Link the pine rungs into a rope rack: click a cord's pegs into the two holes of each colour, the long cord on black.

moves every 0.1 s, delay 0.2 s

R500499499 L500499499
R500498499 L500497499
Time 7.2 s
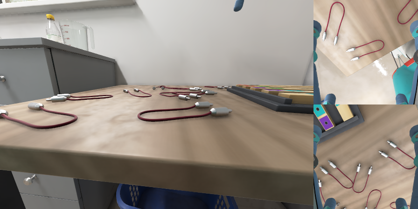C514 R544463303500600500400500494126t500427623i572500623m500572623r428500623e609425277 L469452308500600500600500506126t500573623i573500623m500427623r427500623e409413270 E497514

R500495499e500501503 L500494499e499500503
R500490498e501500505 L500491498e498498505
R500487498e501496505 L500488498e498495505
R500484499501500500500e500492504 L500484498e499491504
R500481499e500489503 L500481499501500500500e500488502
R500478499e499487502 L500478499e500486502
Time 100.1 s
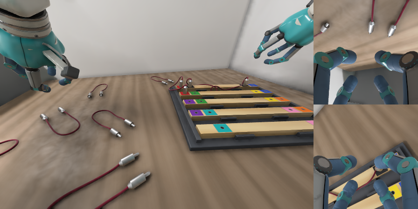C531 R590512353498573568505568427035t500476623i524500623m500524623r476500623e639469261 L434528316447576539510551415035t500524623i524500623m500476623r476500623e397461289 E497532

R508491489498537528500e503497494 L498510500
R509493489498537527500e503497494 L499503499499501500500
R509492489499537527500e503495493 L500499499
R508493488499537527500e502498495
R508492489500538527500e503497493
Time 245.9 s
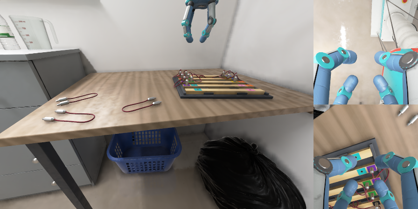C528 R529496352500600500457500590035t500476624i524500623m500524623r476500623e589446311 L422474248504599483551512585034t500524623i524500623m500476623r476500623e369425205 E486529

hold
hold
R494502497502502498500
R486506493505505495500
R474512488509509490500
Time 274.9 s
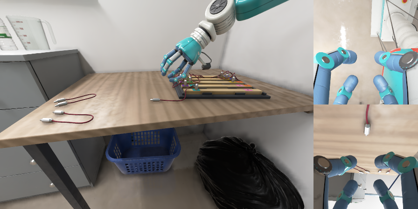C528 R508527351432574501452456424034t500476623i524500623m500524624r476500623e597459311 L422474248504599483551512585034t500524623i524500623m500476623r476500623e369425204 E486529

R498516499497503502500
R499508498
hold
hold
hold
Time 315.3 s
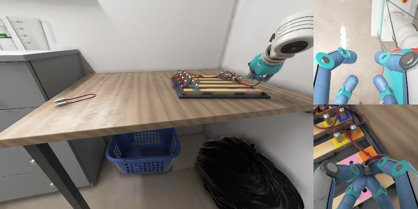C528 R600529367535562570539558428004t500489620i515500621m500506617r496500617e634481282 L422474248504599483551512585034t500524623i524500623m500476623r476500623e370425204 E486529

R507503512500500501500
R513508523
R514511524500501502500
R511512519
R506510510
R502509503
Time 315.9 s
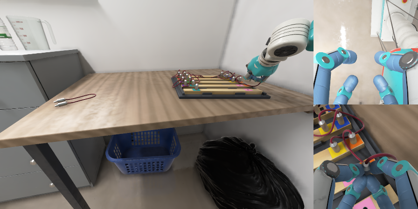C528 R605532375535563569537559428004t500489620i515500621m500506617r496500617e632484284 L422474248504599483551512585034t500524623i524500623m500476623r476500623e370425204 E486529

R501508500
R500507499
R500506499
R500505499
Rt500514491i474500483m500485489r513500490
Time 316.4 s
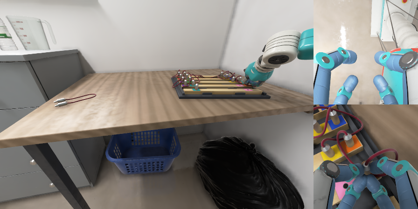C528 R606538378535563569537559428004t500489620i515500622m500506617r496500617e631488285 L422474248504599483551512585034t500524623i524500623m500476623r476500623e370425204 E486529

R500504499t500518488i470500478m500480485r517500486
Rt500521484i466500472m500476480r521500481
Rt500524481i463500466m500473475r525500476
R500503499t500528475i459500457m500469467r529500468
R500499499t500528473i458500454m500468464r530500465
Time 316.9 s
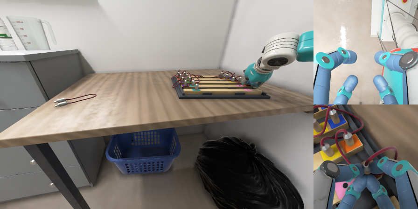C528 R606538378535562570537559429003t500489620i515500621m500506617r496500616e631488285 L422475248505599483551512585034t500524623i524500623m500476623r476500623e370425205 E486529

R500494499498500501500t500528474m500468465r529500466
R500493499496499503500
R499494498495499505500t500524479i461500463m500472473r525500474
R500497498496500504500t500520485i466500472m500477481r520500482
R500499499t500515490i472500481m500483488r514500489
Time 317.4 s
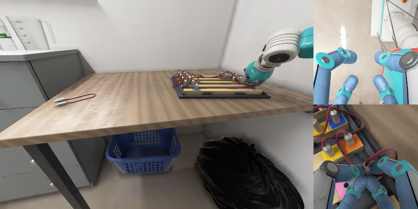C528 R606537378532566567536557426002t500490619i515500621m500506616r497500616e631485285 L422474248504599483551512585034t500524623i524500623m500476623r476500623e370425204 E486529

R500502500t500511493i477500485m500488492r509500493
R500505500
R500506499
R500506499t500514491i475500483m500484489r513500490
R500506499t500518488i470500478m500480485r517500486
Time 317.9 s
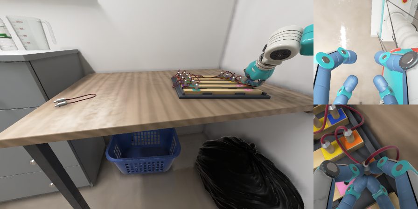C528 R606537378531569566534557425004t500489620i515500621m500507617r496500616e631486285 L422474248504599483551512585034t500524623i524500623m500476623r476500623e370425205 E486529

Rt500521485i466500472m500476480r521500481
Rt500524481i463500466m500473474r524500476
R501506499t500526477i460500460m500470469r527500471
R501505499t500528474i458500454m500468465r529500466
R501501499
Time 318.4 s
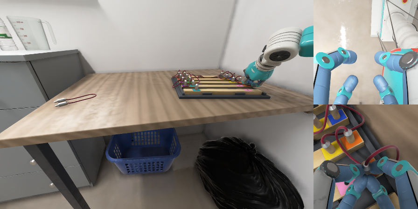C528 R606538378531568566534557426003t500490620i515500621m500506617r497500616e631486285 L422475248505599484551512585034t500524623i524500623m500476623r476500623e370425205 E486529

R500496499499500500500i458500455r528500467
R500495500501500498500m500468466
R500495502503500496500t500527477i460500459m500470470r527500471
Rt500522483i464500468m500474478r522500479
R500499500t500520486i466500473m500477482r519500483
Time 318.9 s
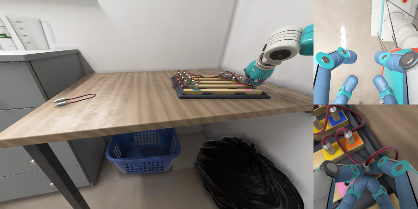C528 R606536378533566567536557426003t500490619i515500621m500506616r498500616e631486285 L422474248504599483551512585034t500524623i524500623m500476623r476500623e370425204 E486529

R500503500t500518487i469500476m500479484r517500485
R500506499t500513492i475500484m500486491r510500492
R500506499t500512493i477500485m500488492r509500493
R500506499t500514491i475500483m500485490r512500491
Rt500518488i470500478m500480485r516500486
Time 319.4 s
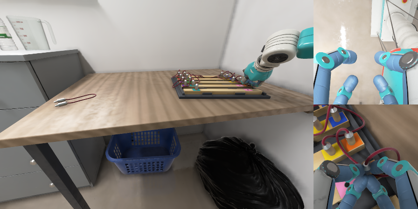C528 R606538378533565568536558427004t500489620i515500621m500507617r497500616e631487286 L422474248504599483551512585034t500524623i524500623m500476623r476500623e370425205 E486529

R501506499t500521485i466500472m500476480r520500481
Rt500524481i463500466m500473475r524500476
Rt500526478i460500461m500470470r527500472
Rt500528474i458500455m500468465r529500467
Rr528500467
R501505499m500468466
R501501499
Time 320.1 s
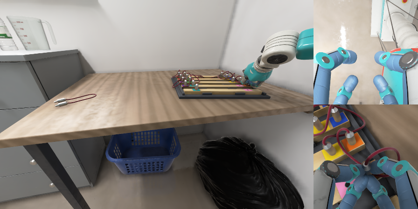C528 R606538379533565568537558427003t500490619i515500621m500506616r498500616e631487286 L422475248505599483551512585034t500524623i524500623m500476623r476500623e370425205 E486529

R501496499500500500500
R503495499504500500500
R503495498508501501500t500526477i460500459m500470470r526500471
R502498498506501501500t500522483i464500468m500474478r522500479
R501499499t500520486i466501473m500477482r519500483
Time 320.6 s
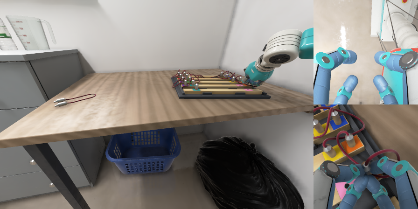C528 R606537378533562571536561429003t500490619i515500621m500506616r498500616e631487285 L422474248504599483551512585034t500524623i524500623m500476623r476500623e370425204 E486529

R500502500t500520485
R500505499i466501472
R500506499t500516490i472501480m500482488r513500489
R500506499t500512493i477501486m500487493r508500494
Rt500515490i472501480m500483488r513500489
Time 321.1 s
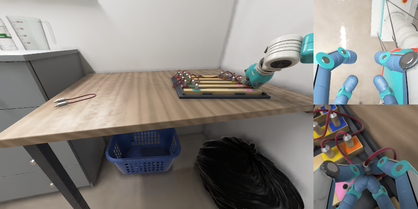C528 R607538378533560573536564432003t500490620i515500621m500506616r498500616e632488284 L422474248504599483551512585034t500524623i524500623m500476623r476500623e370425205 E486529

Rt500519486i468501475m500478482r518500484
Rt500522483i464501469m500474477r522500479
Rt500525479i461501463m500471472r525500474
Rt500528474i458500454m500467465r528500466
R501500499
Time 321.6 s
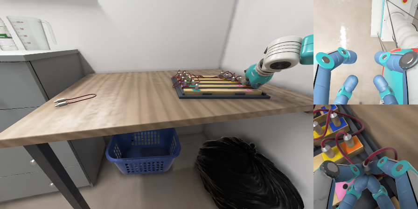C528 R607538378533559573536564432004t500490620i515500621m500506617r498500616e632488284 L422475248505599483551512585034t500524623i524500623m500476623r476500623e370425205 E486529

R501495499r528500467
R500493501497500502500m500468466
R499493502496499504500t500525480i461501463m500471474r524500475
R500496501497499503500t500520485i466500472m500477481r519500482
R501499500
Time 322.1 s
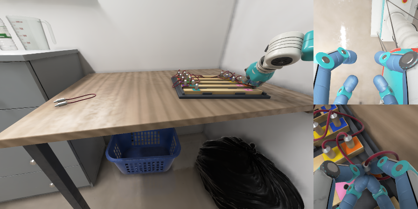C528 R606536378531563571534562430003t500490620i515500621m500506616r498500616e632486284 L422474248505599483551512585034t500524623i524500623m500476623r476500623e370425204 E486529

R500502500
R499505500
R500506499
R500505499
Rt500523481i463500466m500473476r522500477
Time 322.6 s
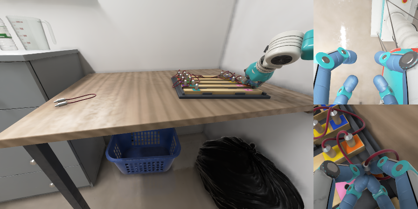C528 R606538379530564571534562430003t500490620i515500621m500506616r498500616e632487284 L422474248504599483551512585034t500524623i524500623m500476623r476500623e370425205 E486529

Rt500526478i460500460m500470471r525500472
Rt500528474i458500454m500468466r528500467
hold
hold
R501500499
R500495498
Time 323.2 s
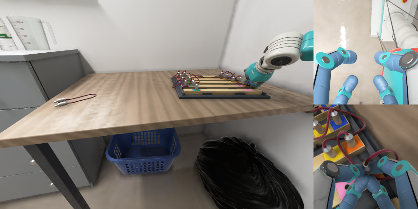C528 R606538379531563571534563430003t500490619i515500621m500506616r498500616e632487284 L422475248505599483551512585034t500524623i524500623m500476623r476500623e370425205 E486529

R499494497499500501500
R498494496t500525480i461500463m500471474r524500475
Rt500520485i466500472m500477481r519500482
R500499499
R500503499
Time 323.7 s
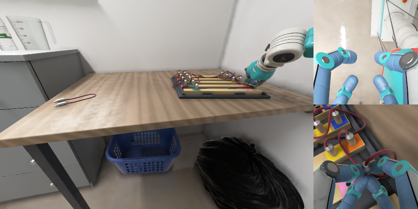C528 R606536377530564570534562429003t500490620i515500621m500506616r498500616e632485284 L422474248504599483551512585034t500524623i524500623m500476623r476500623e370425205 E486529

R500505499
R500506499
R500508499t500523481i463500466m500473476r522500477
R499508499t500526478i460500460m500470471r525500472
R500505499t500523481i463500466m500473476r522500477
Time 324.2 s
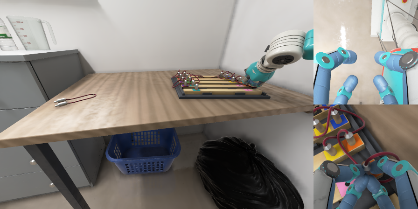C528 R606538378530564571534562429003t500490620i515500621m500506616r498500616e632486284 L422474248504599484551512585034t500524623i524500623m500476623r476500623e370425205 E486529

Rt500526478i460500460m500470471r525500472
Rt500528474i458500454m500468466r528500467
hold
R501504499
R501500499
R500495498
R498487494
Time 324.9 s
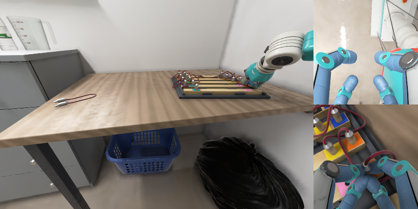C528 R606538378530564571534562430003t500490619i515500621m500506616r498500616e632487284 L422474248505599483551512585034t500524623i524500623m500476623r476500623e370425205 E486529

R494480489t500525480i461500463m500471474r524500475
R491481483t500520485i466500472m500477482r519500483
R490485481
R492489484
R494492489
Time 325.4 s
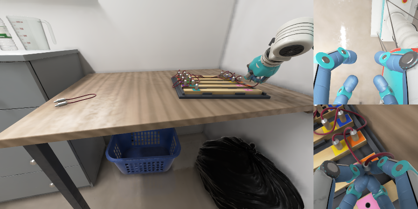C528 R603531372530564571534562429003t500490620i515500621m500506616r498500616e634482282 L422474248504599483551512585034t500524623i524500623m500476623r476500623e370425205 E486529

R497496494
hold
hold
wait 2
R507503511499500501500
R513508522498500501500
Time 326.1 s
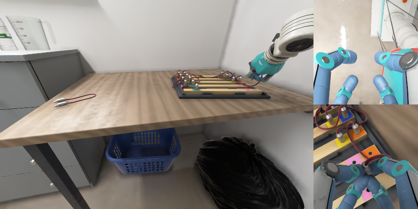C528 R600529368530564570534562429003t500490620i515500621m500506616r498500616e635480281 L422474248504599483551512585034t500524623i524500623m500476623r476500623e370425204 E486529

R513511524
R510512519499500500500
R506511510499500500500
R502508502
R501504499
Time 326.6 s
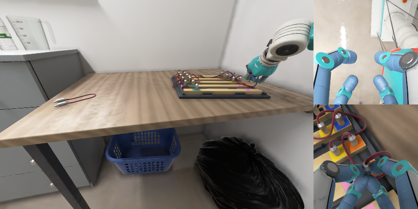C528 R606534377529566569533560427003t500490620i515500621m500506616r498500616e632483284 L422474248504599483551512585034t500524623i524500623m500476623r476500623e370425204 E486529

R500501499
hold
hold
R500500499
R499501499
R499502499
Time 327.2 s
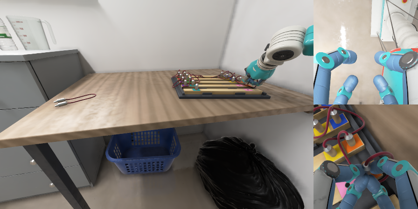C528 R606536378529567568533560427003t500490620i515500621m500506616r498500616e632485284 L422474248504599483551512585034t500524623i524500623m500476623r476500623e370425204 E486529

R500503499
R501504499
R500504500
Rt500522483i464500469m500475479r520500480
Rt500525479i461500463m500471473r524500474
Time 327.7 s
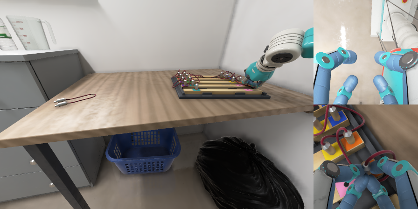C528 R606538378529567569533560427003t500490620i515500621m500506616r498500616e632486284 L422474248504599483551512585034t500524623i524500623m500476623r476500623e370425204 E486529

Rt500527476i459500457m500469468r526500469
R500500499t500528474i458500454m500468466r528500467
hold
hold
hold
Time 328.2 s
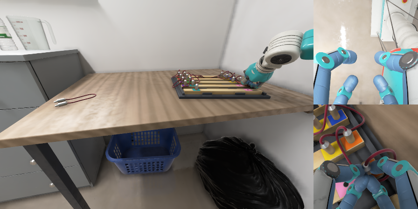C528 R606539378529567569533560427003t500490620i515500621m500506616r498500616e632486284 L422474248504599483551512585034t500524623i524500623m500476623r476500623e370425204 E486529

R501503499
R501506499
R500509499
R500511499
R501509499
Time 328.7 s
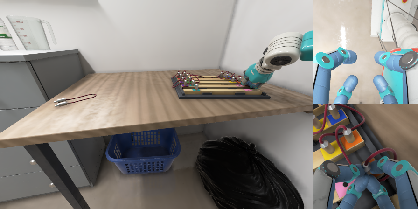C528 R606540378529566569533561428003t500490619i515500621m500506616r499500615e631487285 L422474248505599484551512585034t500524623i524500623m500476623r476500623e370425205 E486529

R501509499
hold
R501508499
R501504499
R501499499
hold
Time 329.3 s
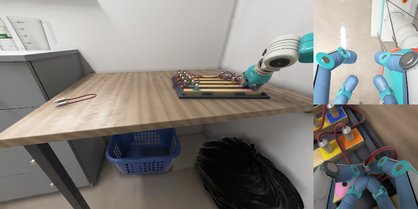C528 R606540378530566569533561428003t500490619i515500621m500506616r499500615e631488285 L422475248505599484551512585034t500524623i524500623m500476623r476500623e370425205 E486529

hold
R500499499
hold
Rt500528475i458500455m500468467r527500468 L500499500
R500498499t500520484i465500470m500476480r519500481 L499502505501496500500
R500497499t500502498i487500492m500497499r498500500 L498506513502491500500
Rt500488503i506500501m500515506r480500507 L495511524502485500500
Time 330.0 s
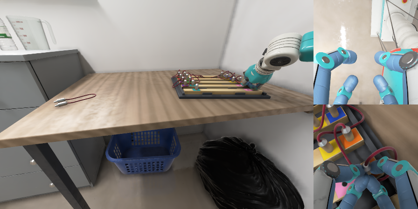C528 R606540378529567568533560427003t500490619i515500621m500506616r499500615e631487284 L422475248505599484550512586034t500524623i524500623m500476623r476500623e370425204 E486529

R500496500t500486504i510500502m500517507r478500508 L493516535503478500500
R501496500t500486503i511500502m500518506r482500506 L491521546504471499500
R501497499t500494502i509500502m500517505 L490525552505467498500e505497523
R499497497t500499500i503500500m500515503 L489527555505465498500e507497527
R497494493t500502500i499500500m500514503 L489526556504464497500e507499530
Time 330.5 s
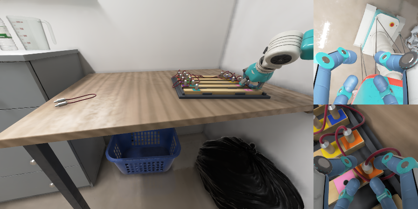C528 R606539378529567569533560427031t500474623i525500623m500519622r478500623e632486284 L417485270511599493506506600034t500524623i524500623m500476623r476500623e371424214 E486529

R494490487m500513503 L489526556503464495500e508502532
R492483483m500510502 L489526557503464494500e508505534
R493471486497503501500m500499500 L489527556502464493500e509508536
R495461492493507502500m500493498 L489526556502465492500e510511536
R500459502493514507500m500492498 L488527556501465491500e510516537
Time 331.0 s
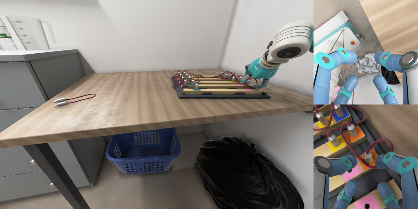C528 R603531372530568567531559426043t500476623i524500623m500532625r476500623e633481283 L411501301520598508443505582034t500524623i524500623m500476623r476500623e375426233 E486529

R505462510496521512500 L489527556500465490500
R508471512500529516500 L491527551500468489500
R509479511503535520500m500498500 L493529544500472490500
R507484505508537522500m500499500 L495534534500476491500
R504489497512538522500 L499537524499481492500
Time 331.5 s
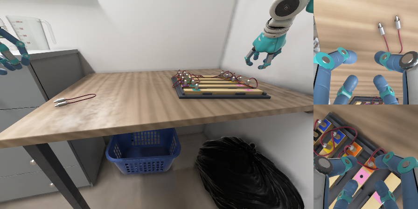C528 R605515375536579550489557418035t500476623i524500623m500525623r476500623e629478289 L406515328527594521409518539034t500524623i524500623m500476623r476500623e380435249 E486529

R503491491514538522500e500510499 L502537513499486494500
R502491490515538522500e502511496 L503534505500490496500
R502492490515539521500e501508498 L502525501500493498500
R501492490514539521500 L501515500500496499500
R501492490514540521500 L501506500
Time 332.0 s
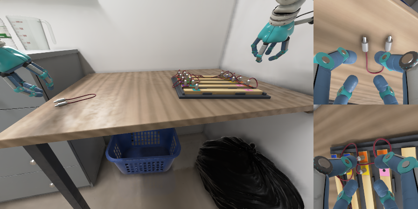C528 R607510372535583543416548474035t500476623i524500623m500524623r476500623e628482290 L406536337531591528405529510034t500524623i524500623m500476623r476500623e382450260 E486529

R502492490515540521500
R502492489520538519500
R501493488525538517500
R501493489524538515500
R500493490522539515500 L500499499
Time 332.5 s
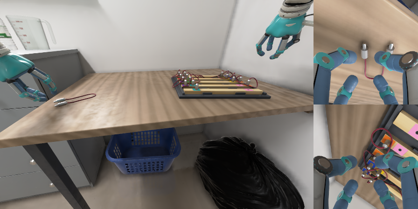C528 R607506367535582546411514543035t500476623i524500623m500524623r476500623e629486288 L406538338531591528405530508034t500524623i524500623m500476623r476500623e383451261 E486529

R500493490522538514500e499503500
R501492490522538514500e504488499
R501491490518538516500e502478504
R501492490514538519500e500476506
R501492490515537520500e502474502
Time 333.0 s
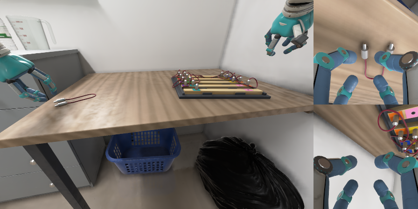C528 R608503362549573549464466587035t500476623i524500623m500524623r476500623e629489287 L406538338531591528405530508034t500524623i524500623m500476623r476500623e383452261 E486529

R502492490519536522500e507473494
R502492490520531525500e512473486
R502494491519525528500e516485478
R502496493516515529500e518495472
R503497495513505529500e521495465
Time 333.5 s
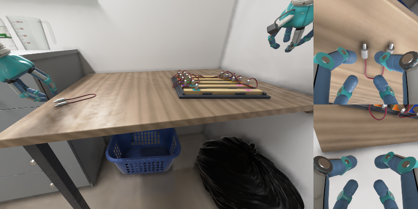C528 R608499357545579542538441571035t500476623i524500623m500524623r476500623e632474285 L406538338531591528405530508034t500524623i524500623m500476623r476500623e383451261 E486529

R502497496510501522500e515495471
hold
R500499500501500502500
hold
hold
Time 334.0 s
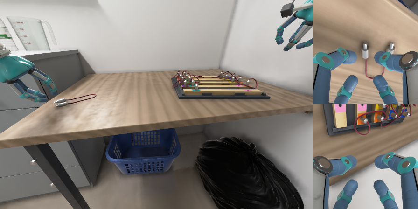C528 R608499356519582553564448557035t500476623i524500623m500524623r476500623e640473271 L406538338531591528405530508034t500524623i524500623m500476623r476500623e383452261 E486529

hold
R500499499
L500498499
hold
hold
hold
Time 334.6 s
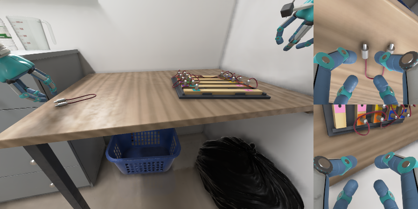C528 R608499356519582553564448557035t500476623i524500623m500524623r476500623e640473271 L406538338531591528405530508034t500524623i524500623m500476623r476500623e383452261 E486529

L505504504
L511511508501499499500
L514517510
L513519510500499500500
L509515507
L504509503
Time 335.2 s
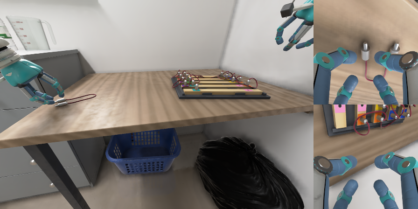C528 R608499356519582553564448557035t500476623i524500623m500524623r476500623e640473271 L410544341531590529405530508034t500524623i524500623m500476623r476500623e386457266 E486529

L501503500
hold
hold
Lt500496500i495500500m500504500r504500500
L500501499t500489500i488500500m500512500r512500500
L500502499t500489500i488500500m500512500r512500500
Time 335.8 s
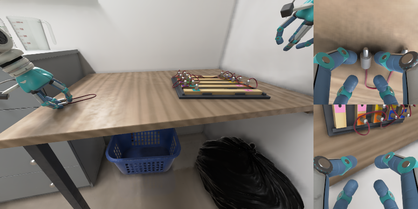C528 R608499356519582553564448557035t500476623i524500623m500524623r476500623e640473271 L412547343531591529405530507033t500523623i524500623m500476623r477500623e388459267 E486529

L500502499t500495500i495500499m500506499r506500499
Lt500487491i479500486m500520486r520500486
Lt500474479i463500466m500534468r534500468
Lt500467469i457500450m500536457r536500456
Lt500470472i459500453m500532463r532500464
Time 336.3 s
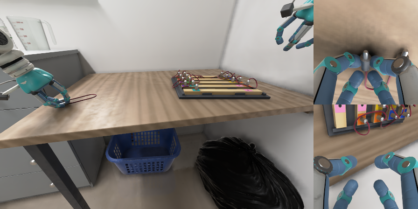C528 R608499356519582553564448557035t500476623i524500623m500524623r476500623e640473271 L412548343531591529405530507008t500514622i514500622m500492619r493500619e388460267 E486529

Lm500531466r530500467
Lm500531467
hold
hold
L500494499
L500486499
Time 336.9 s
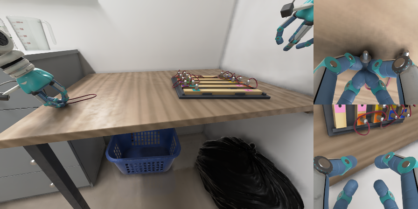C528 R608499356519582553564448557035t500476623i524500623m500524623r476500623e640473271 L412548343531590529405530507002t500511620i513500622m500495616r496500615e388460267 E486529

L499471500t500473476i460500457m500530470r529500471
L497458500500501500500t500477482i464500466m500525478r524500479
L494446502500503500500t500480485i466500471m500522482r521500483
L491439504500505500500r521500482
L489433506500506500500
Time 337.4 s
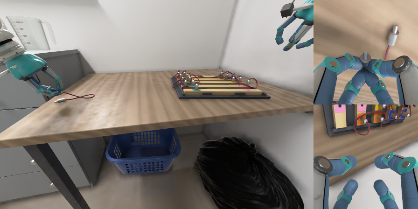C528 R608499356519582553564448557035t500476623i524500623m500524623r476500623e640473271 L411534343531591529405530508003t500511620i513500622m500495616r496500616e387453265 E486529

L490432506499508500500
L494430507500509500500
L499431508500509500500
L503438507500509501500
L507448506500509501500
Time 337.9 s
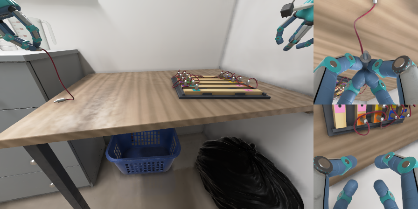C528 R608499356519582553564448557035t500476623i524500623m500524623r476500623e640473271 L407498347535591524407530521003t500511620i513500622m500495616r496500616e388442262 E486529

L511466505500507500500
L514482504500505499500
L516500503500504500500
L518514502500504500500
L526524501500505500500e503502502
